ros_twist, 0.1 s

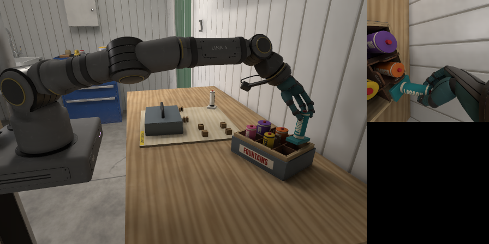R 738 -139 154, 17 -58 -80, 93 36 -7, 21, tips 12 22 105, 18 56 106, 3 55 105. Base. Camera 309 -610 370, 20 90 -39, 98 -22 -1

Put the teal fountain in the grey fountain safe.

twist: {linear: {x: -0.001, y: 0.005, z: -0.029}, angular: {x: 0.00, y: 0.00, z: 0.00}}
gripper: {position: 0.007}
thumb: {thumb_x: 0.000, thumb_y: 0.000, thumb_z: 0.000}
index: {index_x: 0.000, index_y: 0.000, index_z: 0.000}
middle: {middle_x: 0.000, middle_y: 0.000, middle_z: 0.000}
cmd_vel: {linear: {x: 0.000, y: 0.000}, angular: {z: 0.00}}
